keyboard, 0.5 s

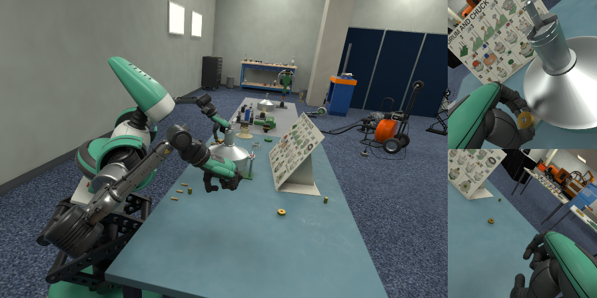R 32 392 661, 13 98 12, 96 -16 22, 15, tips 17 26 106, 17 68 107, 7 43 74, -10 40 66, -21 39 59. L 25 470 1299, 0 100 0, -100 0 7, 20, tips 17 -26 124, 24 -62 126, 5 -60 125, -11 -43 56, -22 -41 51. Base. Camera 598, 3 37 93, 100 -8 0

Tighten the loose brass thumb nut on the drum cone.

L> r1 e13 x15 thumb -2 0 -1
